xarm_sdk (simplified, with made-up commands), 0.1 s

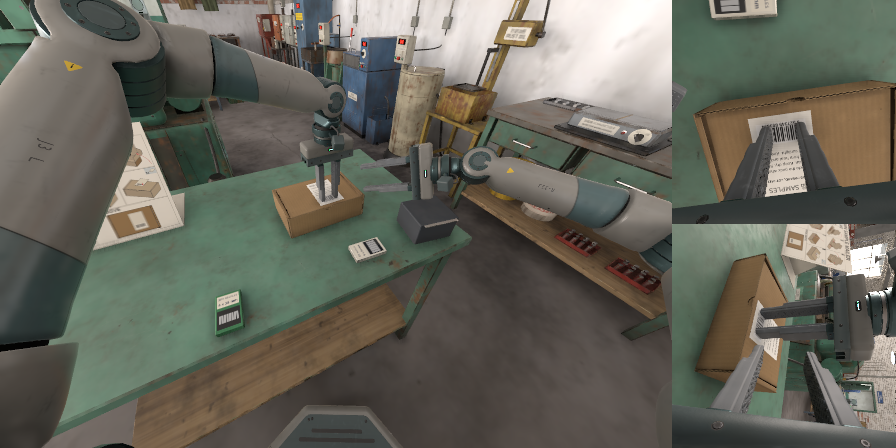R 674 -77 151, 31 90 -31, 36 19 91, 50. L 682 32 87, 1 0 -100, -47 88 0, 30. Base. Head 1 43. Camera 137 0 481, 73 1 -69, 2 -100 0
right.set_servo_cartesian([674.3, -77.0, 150.7, 108.7, -15.1, 156.1])
right.set_gripper_position(332)
left.set_servo_cartesian([682.0, 31.6, 87.1, -179.9, 0.7, -151.9])
left.set_gripper_position(200)
base.move(0.0, 0.0, 0.0)
head.move(0.9, 43.2)

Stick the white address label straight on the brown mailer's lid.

right.set_servo_cartesian([674.8, -77.0, 150.5, 108.7, -15.1, 156.1])
left.set_servo_cartesian([680.3, 37.6, 111.4, -180.1, 0.2, -152.0])
